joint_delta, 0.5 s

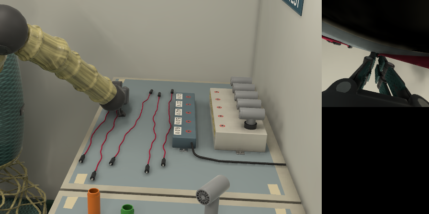R joints 146 42 25 131 56 -31 42, 569 -23 29, 8 95 -29, -100 8 0, 11. Torso joints 318. Camera 644 -1654 627, 4 93 -37, 100 -3 3

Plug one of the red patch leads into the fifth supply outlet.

R565455460479432449553489
